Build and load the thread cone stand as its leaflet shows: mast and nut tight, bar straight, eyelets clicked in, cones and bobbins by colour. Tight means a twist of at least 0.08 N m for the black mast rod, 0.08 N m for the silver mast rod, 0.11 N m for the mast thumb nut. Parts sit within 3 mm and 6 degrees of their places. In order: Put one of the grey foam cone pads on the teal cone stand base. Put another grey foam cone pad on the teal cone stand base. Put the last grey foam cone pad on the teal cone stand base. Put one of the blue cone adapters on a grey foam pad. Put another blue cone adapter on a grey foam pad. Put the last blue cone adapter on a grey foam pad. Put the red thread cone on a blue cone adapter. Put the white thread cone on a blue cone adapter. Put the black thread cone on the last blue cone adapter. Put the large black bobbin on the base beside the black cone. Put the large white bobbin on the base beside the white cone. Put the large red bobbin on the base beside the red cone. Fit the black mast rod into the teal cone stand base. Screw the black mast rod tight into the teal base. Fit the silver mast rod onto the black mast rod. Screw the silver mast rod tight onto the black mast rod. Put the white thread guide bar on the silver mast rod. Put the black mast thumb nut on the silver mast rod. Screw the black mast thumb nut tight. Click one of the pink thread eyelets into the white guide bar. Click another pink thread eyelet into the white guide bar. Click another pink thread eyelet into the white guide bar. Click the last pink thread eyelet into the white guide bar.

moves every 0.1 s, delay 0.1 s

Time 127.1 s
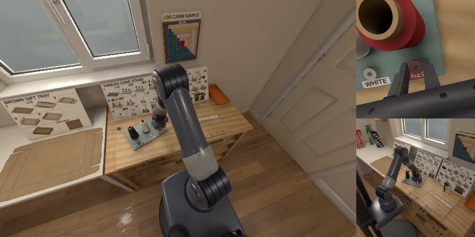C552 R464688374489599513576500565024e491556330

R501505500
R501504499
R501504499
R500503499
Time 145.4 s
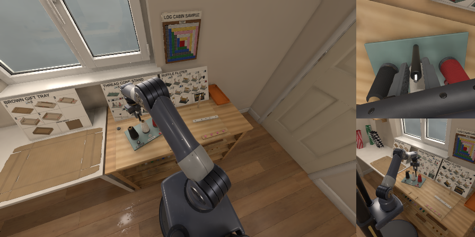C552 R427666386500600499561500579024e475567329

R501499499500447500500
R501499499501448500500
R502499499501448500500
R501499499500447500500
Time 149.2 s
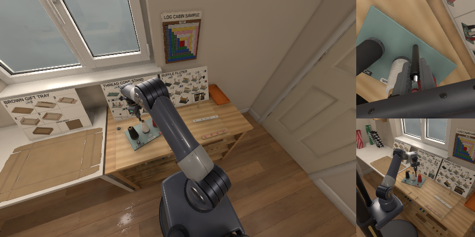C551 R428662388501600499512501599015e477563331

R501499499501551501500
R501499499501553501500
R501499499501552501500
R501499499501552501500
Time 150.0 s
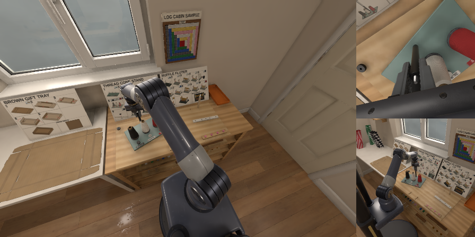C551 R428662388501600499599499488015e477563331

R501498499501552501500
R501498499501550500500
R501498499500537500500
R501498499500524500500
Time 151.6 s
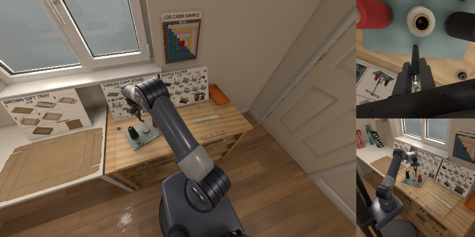C551 R428662388501600499451500413015e477563331

R501498499500500500510
R501498499500500500509
hold
hold
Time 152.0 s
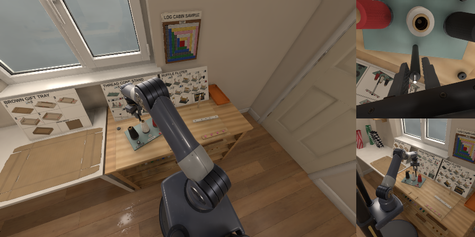C552 R427666386501600499450500413024e475567329

R501500500500488500500
R502499499500467500500
R502499499500453500500
R501499499500449500500
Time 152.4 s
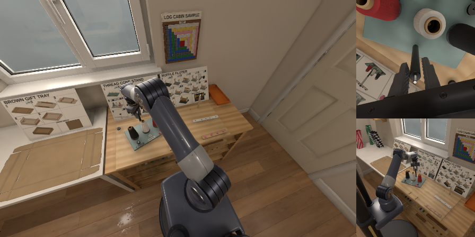C551 R428662388501600499491499400024e477563331

R501499500500447500500
R501499500500447500500
R501499499500448500500
R501499499500447500500
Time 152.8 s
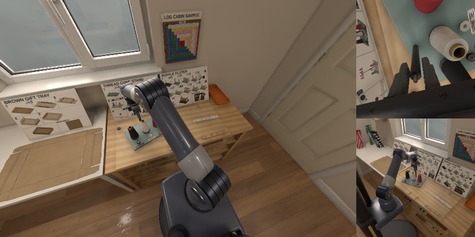C552 R427666386501600499556499417024e475567329

R501499499500447500500
R502499499500448500500
R501499499500448500500
R501498500500447500500
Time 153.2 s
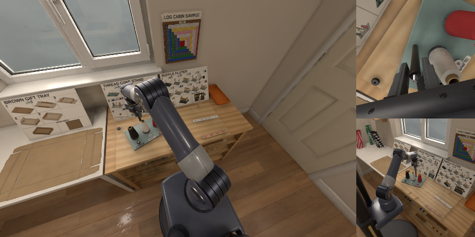C552 R427667386501600500598499482024e475567329

R501498500500447500500
R501499499500448500500
R501499499500448500500
R501499499500448500500
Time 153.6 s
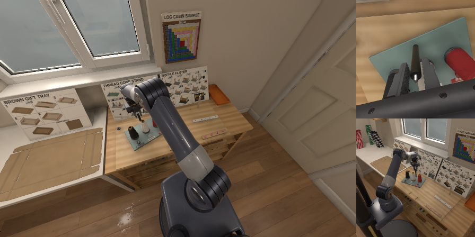C552 R427666386501600500575500566024e475567329

R502499500500447500500
R502499500500447500500
R501499499500448500500
R501499499500447500500
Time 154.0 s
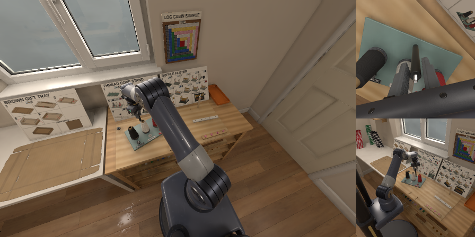C552 R427666386500600499505501600024e475567329

R501499499500448500500
R501499500501447500500
R501499499501447500500
R501498499500448500500
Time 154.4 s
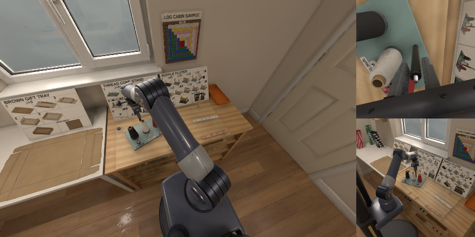C552 R427667386500600500432500573024e475567329

R501498499500448500500
R501499500500447500500
R501499500500447500500
R502499499500447500500
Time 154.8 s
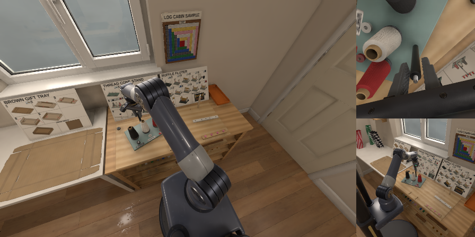C552 R427666386500600499401501513024e475567329

R502499499501459500500
R501499499501480500500
hold
hold
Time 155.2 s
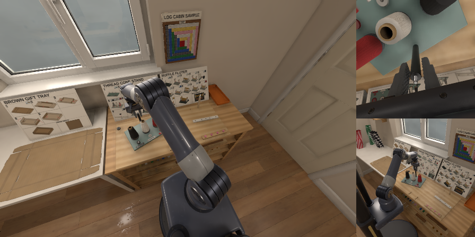C552 R427666386501600500406501465024e475567329

R501499500500501500483
hold
hold
R501499499
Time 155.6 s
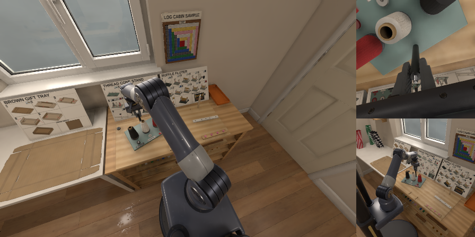C552 R427666386501600500406501466015e475567329

hold
hold
R501499499500522501500
R501499499500544501500
R501499499500551500500
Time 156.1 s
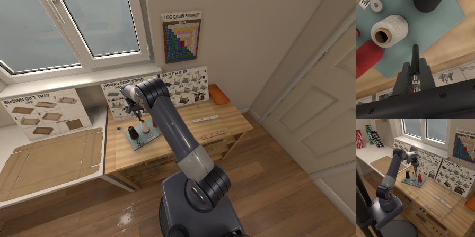C552 R427666386501600500401500488015e475567329

R501499499500553501500
R501499499500552501500
R501499499500552501500
R501499499500553501500
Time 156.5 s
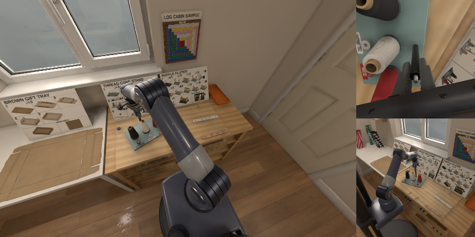C551 R428662388501600500421501562015e477563331

R501499499500553501500
R501499499500553501500
R501499499500553501500
R501499499500553501500
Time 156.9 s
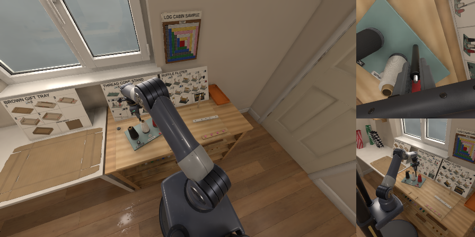C551 R428662388501600499489501599015e477563331

R501499499500553501500
R501499499500552501500
R501499499501552501500
R501499499501553501500
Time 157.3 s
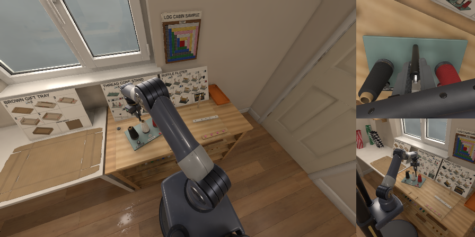C551 R428662388501600499571500571015e477563331

R501499499500553501500
R501499499500552501500
R501499499500552500500
R501499499500553500500
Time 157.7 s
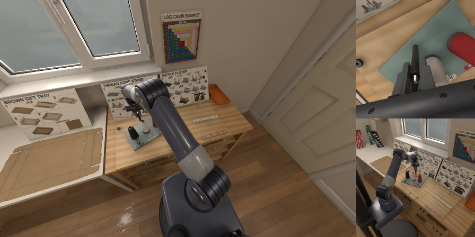C551 R428662388501600499600499509015e477563331

R501499499501551501500
R501499499501538500500
R501499499500524500500
R501499499500518500500
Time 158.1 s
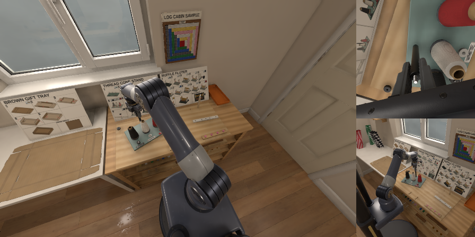C551 R428662388501600499585499447015e477563331

R501499499500517500500
R501499499500517500500
R501499499500520500500
R501499499500532500500
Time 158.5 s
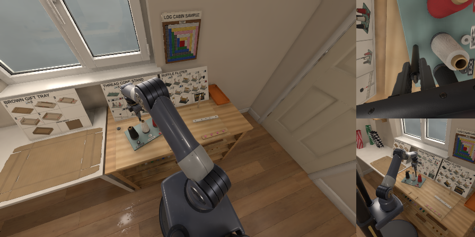C551 R428662388501600499567499426015e477563331

R501499499500545500500
R501499499500551500500
R501499499500553500500
R501499499500553500500
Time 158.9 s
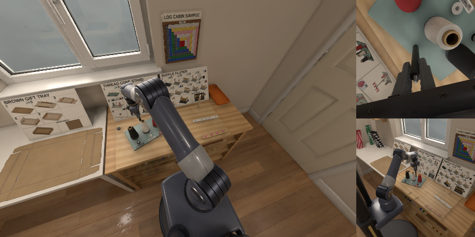C551 R428662388501600499506499400015e477563331

R501499499500549500500
R501499499500531500500
hold
hold
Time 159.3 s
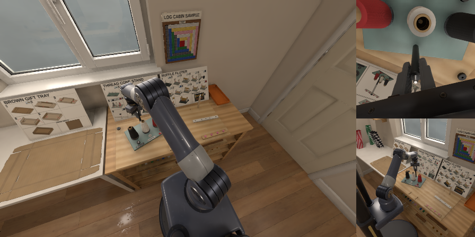C552 R427667386501600499450500413015e475567329

hold
R501499499500500500510
R501499499500500500509
hold
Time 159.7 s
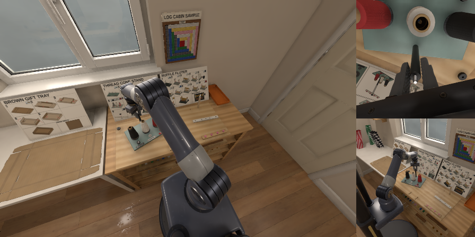C552 R427667386501600499450500413025e475567329

hold
R501499500501488500500
R501498500501468500500
R501498499500454500500
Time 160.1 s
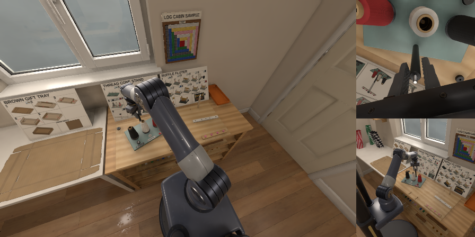C552 R427667386501600500471500404024e475567329

R501499499500450500500
R501499499500448500500
R502499499500448500500
R502499500500448500500
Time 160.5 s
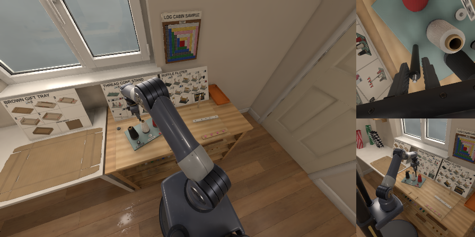C552 R427667386501600500546500411024e475567329

R501499500500448500500
R501499499500449500500
R501499499500449500500
R501498500500449500500
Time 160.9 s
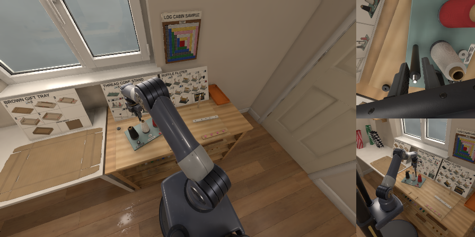C552 R427667386500600500592500461024e475567329

R501498500500449500500
R501499499500449500500
R501499499500449500500
R501499499500460500500
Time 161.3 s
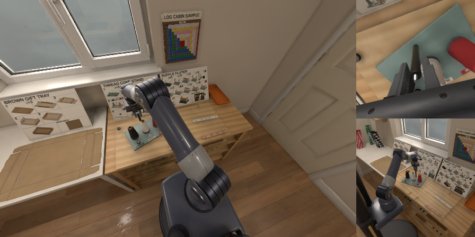C552 R427666386500600499593500537024e475567329

R502499499500481500500
hold
R501499500
R501499500501500500483
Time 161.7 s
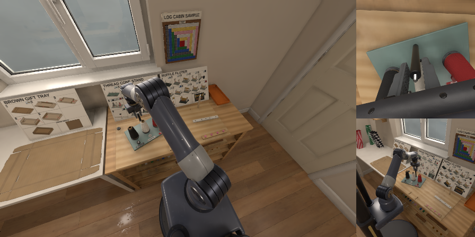C552 R427666386500600499580500560024e475567329

hold
R501499499500500500500
hold
hold
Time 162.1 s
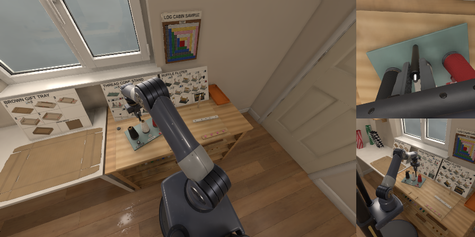C552 R427667386500600500580500560015e475567329

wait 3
R501499499500522500500
R501499499500543500500
R501499499500549500500
R501499499500550501500
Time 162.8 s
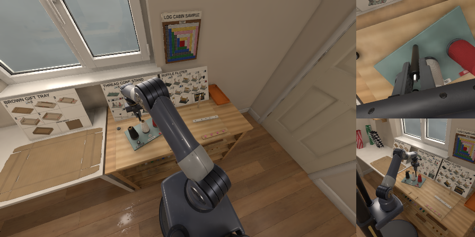C552 R427667386501600500597499523015e475567329

R501499499500551501500
R501499499500550501500
R501498499500551501500
R501498499500550501500
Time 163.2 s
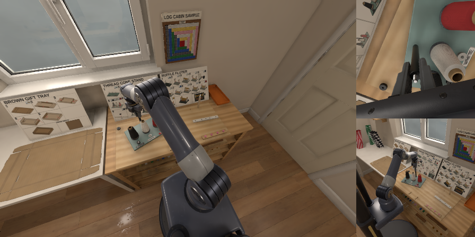C551 R428662388501600500586499450015e477563331

R501498499500550501500
R501498499500551501500
R501498499500551501500
R501498499500547501500
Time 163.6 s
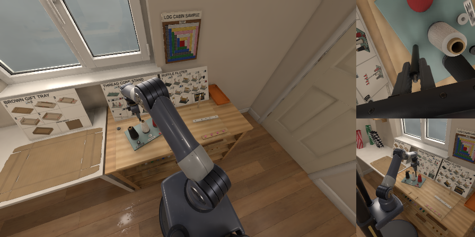C551 R428662388501600499518499402015e477563331

R501498499500529501500
R502498499500511501500
R502498499500503500500
hold
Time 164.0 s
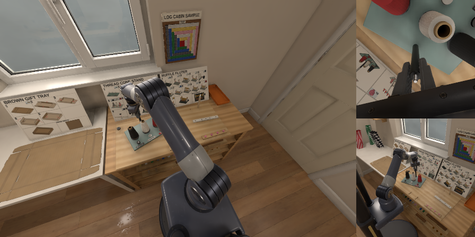C551 R428662388500600499493499400015e477563331

hold
R502498499500500500513
hold
hold
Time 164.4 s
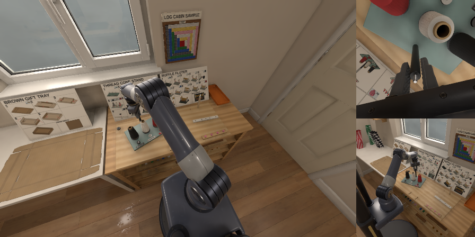C551 R428662388500600499492499400025e477563331

hold
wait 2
R501489499
R503477500500498500500
R515470505501491500500
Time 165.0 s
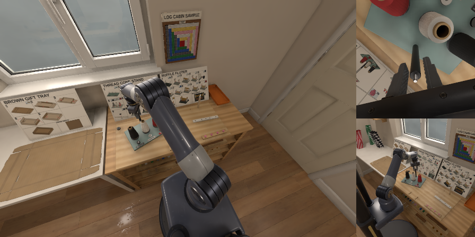C551 R428659388501600499492499400028e478561330

R529471511501483500500
R542480517500474500500
R551491521500467500500
R554497522500465499500
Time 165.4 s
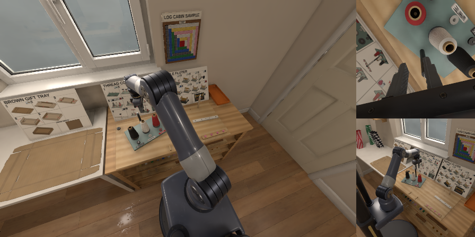C552 R441654392500600500522500403028e486558329

R554498522500465499500
R555497522500465499500
R555497522501465500500
R554498522501465500500
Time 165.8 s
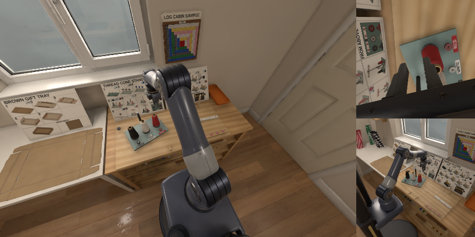C552 R465653402500600500569500427028e498556333

R554498522500465499503
R555497522500464499500
R555497522500464499500
R555497522500464499500
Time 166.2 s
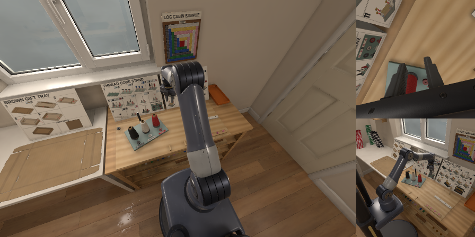C552 R485652411500600500594500466031e506557336

R554498522501464499500
R554498522501465499500
R554497522500465499500
R555497522500465499500
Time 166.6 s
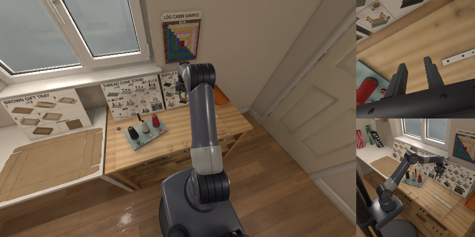C552 R512651422500600501597500526031e520563343

R554498522500465499500
R553498521500465499500
R548499519501468499500
R534505513501477500500
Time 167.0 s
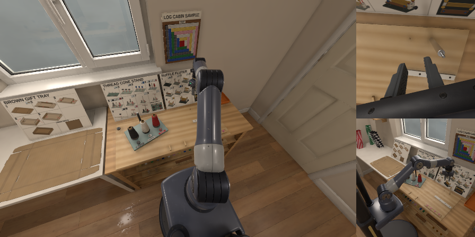C552 R532651430500600500575500566031e528570348

R518511507500488500500
R506508503500495499500
R501502500
hold
